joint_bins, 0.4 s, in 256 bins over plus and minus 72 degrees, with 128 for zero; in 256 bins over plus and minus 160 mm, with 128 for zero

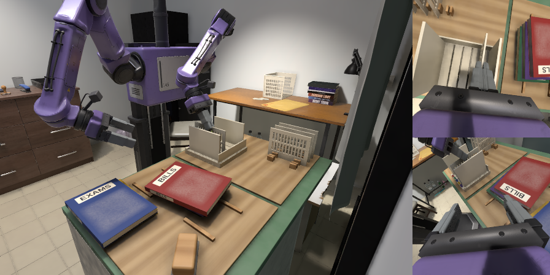R joints 152 24 -54 122 87 -97 51, 333 -384 163, 41 77 -49, 86 -51 -9, 94. L joints 133 -12 59 106 71 66 99, 429 -104 139, 57 0 -82, 0 -100 0, 3. Torso joints 704. Base. Camera 938 -713 433, -60 70 -40, 76 65 0

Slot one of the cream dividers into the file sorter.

128 128 128 128 128 128 128 255 126 127 127 127 127 127 130 0 128 128 128 128
